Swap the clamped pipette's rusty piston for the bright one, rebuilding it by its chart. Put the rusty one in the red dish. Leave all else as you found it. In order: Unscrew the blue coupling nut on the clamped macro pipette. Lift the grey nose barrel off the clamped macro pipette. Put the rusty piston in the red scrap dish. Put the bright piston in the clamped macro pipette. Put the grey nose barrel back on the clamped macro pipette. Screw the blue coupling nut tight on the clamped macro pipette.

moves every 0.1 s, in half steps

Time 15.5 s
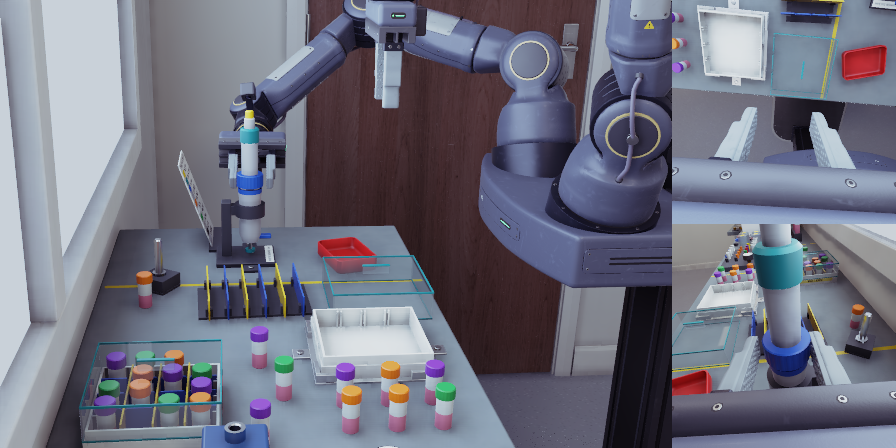C520 R467603578508526404400499491046e514548678 L517560533500600500487500599050e592483517

R515496441
R513498441
R500498460
R485498486
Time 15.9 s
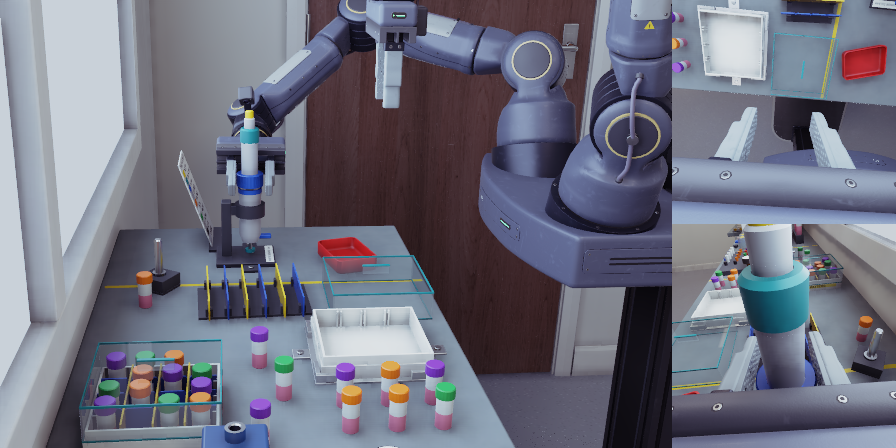C520 R467603568509526404400500490046e512549673 L517560533500600500487500599050e592483517

R482498516
R488498541
R487500559
R489500560
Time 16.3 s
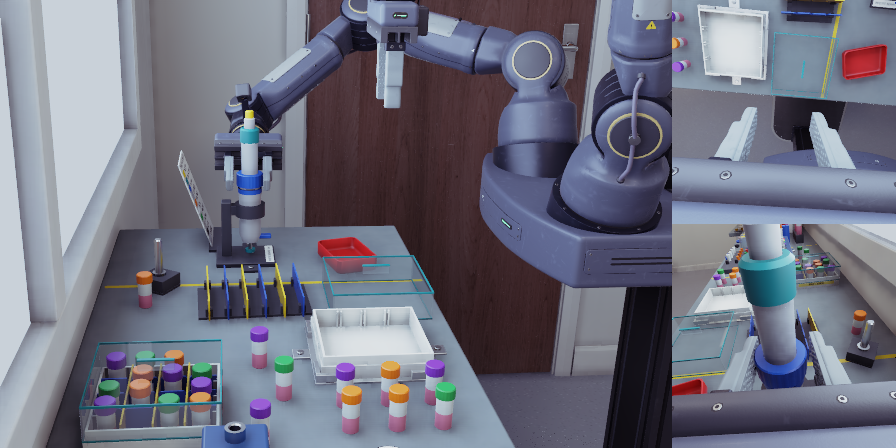C520 R466603576510526404401500490047e513549675 L517560532500600500487500599050e592483517

R502500541
R516500518
R520498483e498492494
R516496455
